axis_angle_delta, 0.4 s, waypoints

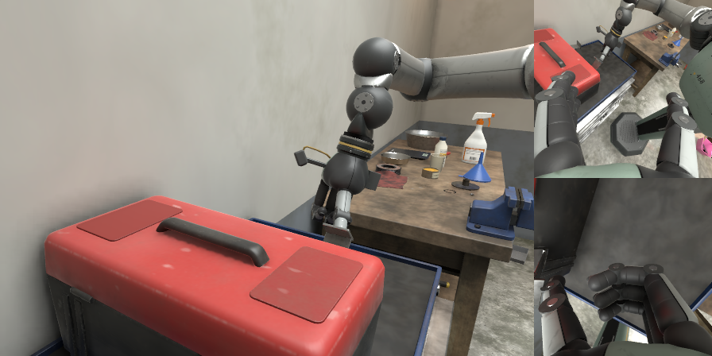R 450 -365 113, 30 9 -95, -26 -95 -17, 53, tips 0 -93 134, 23 -22 98, 0 -22 98, -23 -22 98. L 433 54 392, -19 -86 -47, -97 11 19, 126, tips 0 76 145, 23 -74 147, 0 -74 147, -23 -74 147. Camera 723 196 403, -26 -92 -30, -96 27 4

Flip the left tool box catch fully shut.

right position: 2.4 2.0 2.6; rotation: -0.86 0.51 -0.02 0.5; gripper: 5.6; thumb: 0.0 -0.2 -0.4; index: 0.0 0.0 0.0; middle: 0.0 0.0 0.0; ring: 0.0 0.0 0.0
left position: 0.0 0.0 0.0; rotation: -0.68 -0.66 -0.33 0.1
